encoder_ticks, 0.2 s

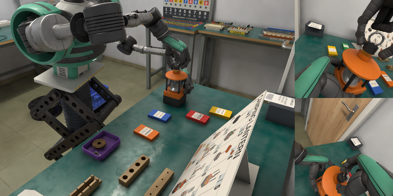R joints 113 17 -99 112 64 -75 86, 440 84 182, 0 0 -100, 97 24 0, 33, tips 15 23 124, 23 70 125, 6 71 125, -10 40 66, -21 39 59. L joints 7 42 -14 113 84 -47 19, 444 98 60, -17 -82 -55, -98 20 0, 70, tips 15 -5 125, 24 -90 126, 6 -91 125, -10 -43 56, -22 -42 51. Torso joints 238. Base. Camera 616 -802 561, -28 81 -52, 95 32 -1
3331,2246,917,3322,2780,1189,3031,33,15,23,124,23,70,125,6,71,125,-10,40,66,-21,39,59,2122,2527,1890,3338,3006,1514,2262,70,15,-5,125,24,-90,126,6,-91,125,-10,-43,56,-22,-42,51,238,0,0,2048

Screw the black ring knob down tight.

3311,2337,925,3327,2854,1388,2670,33,15,23,124,23,70,125,6,71,125,-10,40,66,-21,39,59,2123,2528,1891,3341,3005,1514,2265,56,16,-30,123,23,-78,126,6,-78,123,-10,-43,56,-21,-41,52,236,0,0,2048
